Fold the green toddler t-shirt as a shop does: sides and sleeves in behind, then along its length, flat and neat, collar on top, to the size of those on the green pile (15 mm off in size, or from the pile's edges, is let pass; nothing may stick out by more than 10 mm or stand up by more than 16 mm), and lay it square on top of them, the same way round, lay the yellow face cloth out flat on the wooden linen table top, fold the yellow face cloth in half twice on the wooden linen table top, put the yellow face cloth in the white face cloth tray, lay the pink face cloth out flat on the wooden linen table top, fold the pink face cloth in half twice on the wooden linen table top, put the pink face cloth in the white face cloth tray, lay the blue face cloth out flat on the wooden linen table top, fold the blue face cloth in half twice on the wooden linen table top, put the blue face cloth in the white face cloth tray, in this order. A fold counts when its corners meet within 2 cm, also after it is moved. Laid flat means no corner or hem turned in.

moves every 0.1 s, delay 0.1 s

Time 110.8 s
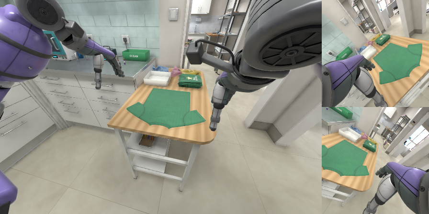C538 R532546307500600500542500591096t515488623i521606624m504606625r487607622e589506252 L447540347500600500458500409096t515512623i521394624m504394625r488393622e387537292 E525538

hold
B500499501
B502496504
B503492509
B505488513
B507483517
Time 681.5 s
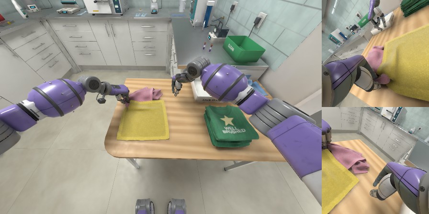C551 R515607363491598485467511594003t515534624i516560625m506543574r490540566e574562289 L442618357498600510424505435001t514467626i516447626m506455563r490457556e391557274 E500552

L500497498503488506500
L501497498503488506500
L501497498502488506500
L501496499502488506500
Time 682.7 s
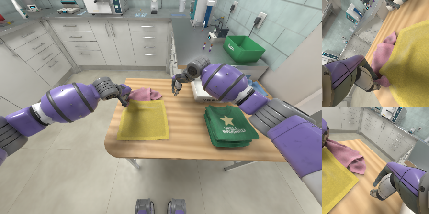C551 R515607363491598485467511594003t515534624i516560625m506543574r490540566e574562289 L442614355469594512463500407001t512467626i517448626m506455563r490457556e394560274 E500552

L501498499501493504500
L500498500501495503500
hold
hold
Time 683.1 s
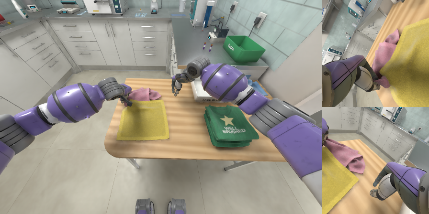C551 R514607363491598485467511594003t515534624i516560625m506543574r490540566e574562289 L442613355464593511469500405001t512467626i517448626m506455563r490457556e396561276 E500552

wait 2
L502497500501499502500e501497504
L504494500501498504500
L506491500501497506500
L508491500501496507500
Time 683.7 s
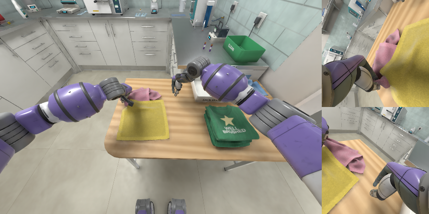C551 R515607363491598485467511594003t515534624i516560625m506543574r490540566e574561289 L443611355461591512471500404001t512467626i517448626m506455563r490457556e397560278 E500552

L511491500502496508500
L513491500502495508500
L514492500502495507500
L514492501502495507500
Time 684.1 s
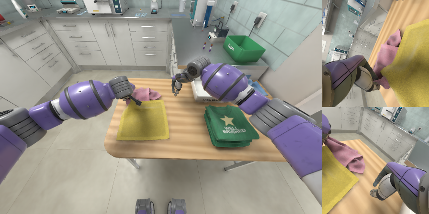C551 R515607363491598485467511594003t515534624i516560625m506543574r490540566e574561289 L447607355451586511477500403001t512468626i517449626m506455563r490457556e404561283 E500552

L513494501501496506500
L512496501501496505500
L507499501i502514495
hold
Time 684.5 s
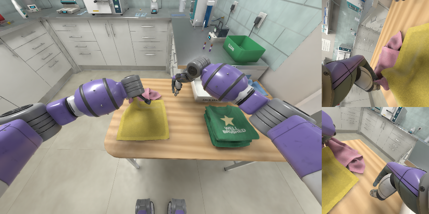C551 R514607363491598485467511594003t515534624i516560625m506543574r490540566e574561289 L451605355444583510482500402001t512468626i517449626m506455563r490457556e409562286 E500552

hold
hold
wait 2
L498501500500500501500
L496502501500499502500
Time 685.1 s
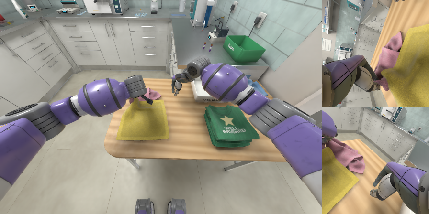C551 R514607363491598485467511594003t515534624i516560625m506543574r490540566e574561289 L452605355444582510483500401001t512468626i517449625m506455563r490457556e411562287 E500552

L495503502500499504500
L494503503501499504500
L493505503501499505500
L492507503501499505500
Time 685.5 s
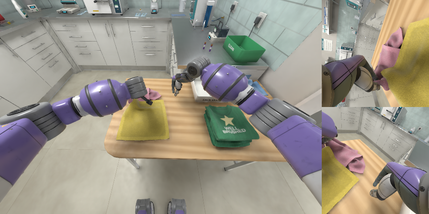C551 R514607363491598485467511594003t515534624i516560625m506543574r490540566e574561289 L449606356439579510484500401001t512468626i517449625m506455563r490457556e411562287 E500552

L492508504501499506500
L492508504501499505500
L492509504501499505500
L492510503500499504500
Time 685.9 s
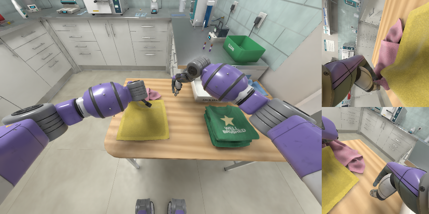C551 R515607363491598485467511594003t515534624i516560625m506543574r490540566e574561289 L446609358434574510486500401001t512468626i517449625m506455563r490457556e412563287 E500552

L491510503500500503500
L491511503
L492511503
L493511503
